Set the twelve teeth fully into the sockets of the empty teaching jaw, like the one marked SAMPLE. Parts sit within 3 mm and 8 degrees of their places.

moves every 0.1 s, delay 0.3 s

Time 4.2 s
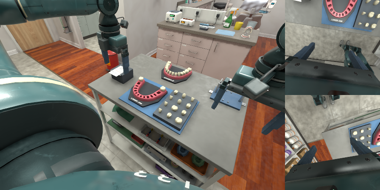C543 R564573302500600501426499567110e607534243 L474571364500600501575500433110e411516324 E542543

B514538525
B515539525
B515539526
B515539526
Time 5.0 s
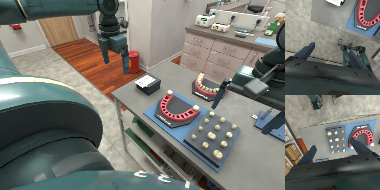C543 R564573302500600500426500567110e606534245 L474571364500600500575500433110e409516325 E542543

B513535523
B512533522
B512531520
B511528518
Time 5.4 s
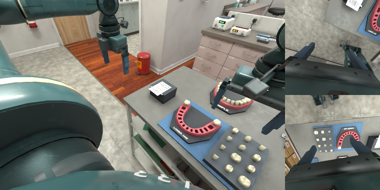C543 R564573302500600500426500567110e606534245 L474571364500600500575500433110e409516325 E542543

B510526517
B509523515
B508521514
B507518511
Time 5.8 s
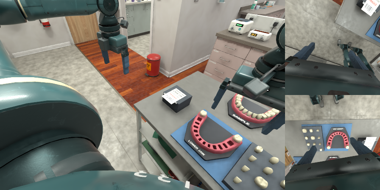C543 R564573302500600500426500567110e606534244 L474571364500600500575500433110e409516324 E542543

B506515509
B504511507
B503507505
B502504503
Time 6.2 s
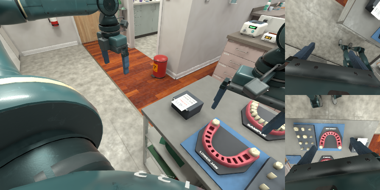C543 R564573302500600500426500567110e607534243 L474571364500600500575500433110e410516324 E542543

hold
hold
hold
hold
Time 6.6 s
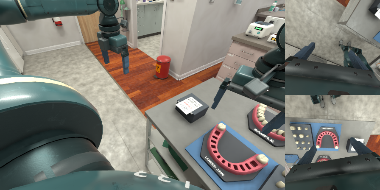C543 R564573302500600500426500567110e607534242 L474571364500600500575500433110e411516323 E542543

hold
E499500
E486502
E459506
E426511
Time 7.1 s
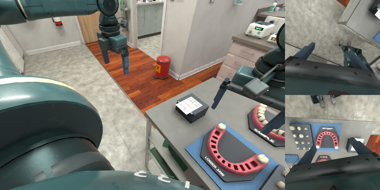C543 R564573302500600500426500567110e607534242 L474571364500600500575500433110e411516323 E542543

E393515
E370518
E359520
E361520
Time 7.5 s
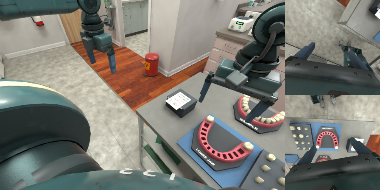C545 R543572316500600500411500546110e600533270 L440570353500600500589500455110e389515298 E527545

E375518
E402514
E438509
hold
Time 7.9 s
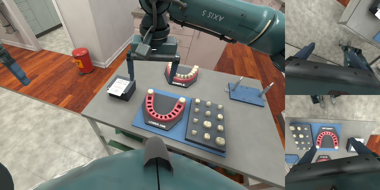C549 R493571327500600500400500495110e566532315 L386569307500600500600500506110e370513233 E496549

hold
hold
hold
hold
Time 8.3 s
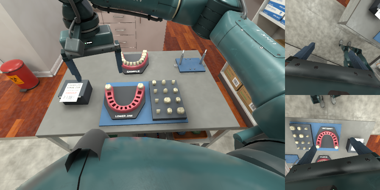C552 R467570322500600500405500468110e540531330 L369568273500600500594500533110e374512198 E481552

hold
R507503502500505500497e509496501
R514507505500510500491e518493502
R520510507500515500500e522495502
R524512508500517500495
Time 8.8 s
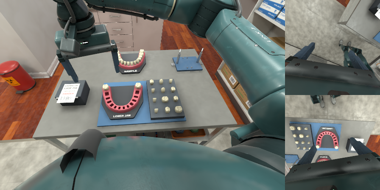C552 R469571322500600500404500472105e541530330 L369568272500600500594500534110e374512197 E480552

R526512509500519500500
R526512509500519500495
R526513509500519500500
R526513509500519500494
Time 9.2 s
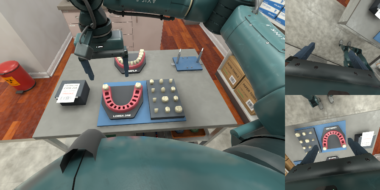C552 R477575325499600500400499494096e552530331 L369568272500600500594500534110e374512197 E480552

R526513510500519500500
R526513509500519500495
R526513509500518499500
R526512509500518499495
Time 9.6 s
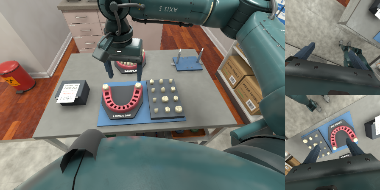C552 R489580329499600501403499523085e564533331 L369568272500600500594500534110e374512197 E480552

R526512509500519500500
R526513509500519500495
R526513509500519500500
R525513509500519500494
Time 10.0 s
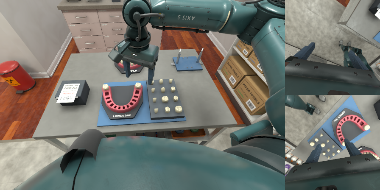C552 R500586333500600500413500549075e575536328 L369568272500600500594500534110e374512197 E480552

R526514509500519500500
R525514509500519500495
R523516508500518500500
R522518507500519500495
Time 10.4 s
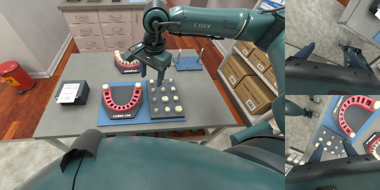C552 R512592337500600500431499572064e586539324 L369568272500600500594500534110e374512197 E480552

R521520507500519500500
R519522507500519500494
R516525506500519500500
R513527505500519499500e507505495
